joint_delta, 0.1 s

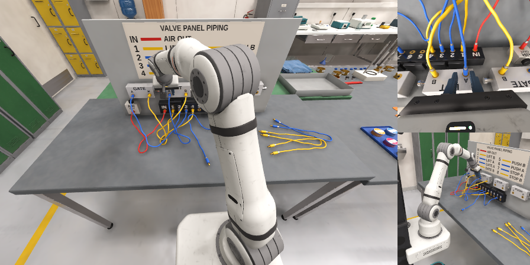R joints -27 24 85 -19 42 35, 679 259 206, 53 2 -85, -5 100 -1, 29. Torso joints 405. Base. Head -3 46. Camera 4 146 597, 70 -4 -72, -6 -100 0

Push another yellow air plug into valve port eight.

R538443567563471380500 B500500500
